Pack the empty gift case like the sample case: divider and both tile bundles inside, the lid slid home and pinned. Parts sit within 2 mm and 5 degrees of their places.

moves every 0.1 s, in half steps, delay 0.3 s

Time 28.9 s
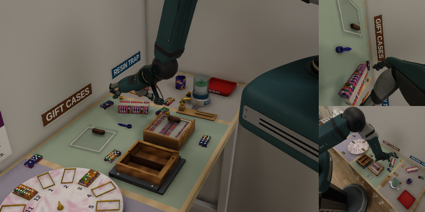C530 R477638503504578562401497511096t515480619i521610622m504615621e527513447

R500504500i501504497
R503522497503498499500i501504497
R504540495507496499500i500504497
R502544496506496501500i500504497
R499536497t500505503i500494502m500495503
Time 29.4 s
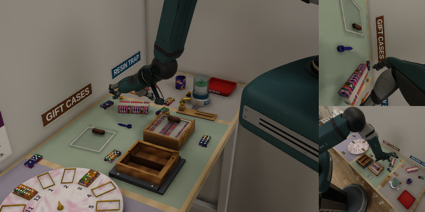C530 R477639503504578562401497511096t515480619i521610622m504615621e527515447

R501520498t500506503i500491503
Rt500507503i502496502m500495503
Rt501503501m500495503
Rm500495502
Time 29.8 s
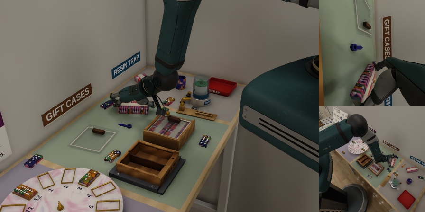C530 R477646502503576565400496509096t515481620i519608623m504612622e526522448

Rm500494501
Rm500495500
Rm500495500
Rm500495500
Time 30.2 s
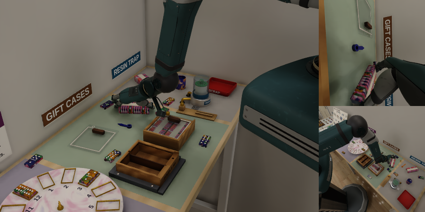C530 R478647502503576565400496509096t514482620i520608623m504606625e526522448

Rt501502501i501497501m499500500
Rt501505502i501496502
Rm500499500
R500504500498500499500
R498502504484510502500t501503501
R498500505470522504500
R499500508464528508500
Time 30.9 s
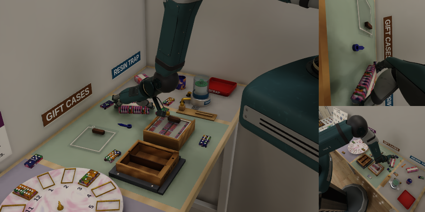C530 R478647502503576565400497509096t514483621i520609623m504603625e526522448

R499498506465532508500
R501498507467532509500
R501498507468534512500
R501498507472536514500
